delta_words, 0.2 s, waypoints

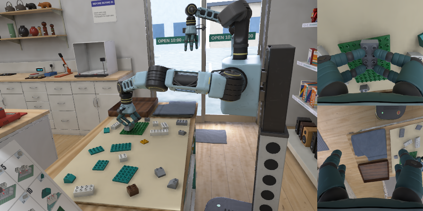R 201 92 1403, 0 100 0, -39 0 -92, 112, tips 19 -66 131, 19 66 131, -19 66 131, -19 -66 131. L -188 468 1091, 0 100 -1, -92 1 39, 13, tips 19 14 109, 19 -16 109, -19 -16 109, -19 15 109. Base. Camera 518, -2 31 95, 100 6 0

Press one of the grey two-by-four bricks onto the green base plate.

R right 0 tipaway 0 L right 11 down 5 away 43 ccw 8 close 13t500495497i500508495m500508495r500492494 B500500500
